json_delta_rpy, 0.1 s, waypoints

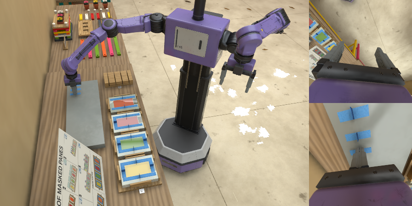R 533 -581 16, 2 -3 -100, -65 76 -4, 0. L 521 334 424, 0 0 -100, 0 100 0, 94. Base. Camera 1388 400 1054, -66 -32 -68, -46 89 2

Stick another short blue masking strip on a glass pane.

{"right": {"position": {"x": -0.3, "y": 15.3, "z": 36.3}, "rotation": {"roll": -1.0, "pitch": -0.8, "yaw": 0.1}}, "left": {"position": {"x": -0.1, "y": -0.4, "z": -0.1}}, "base": {"forward": 0.1, "left": 0.0, "turn_left": 0.0}}
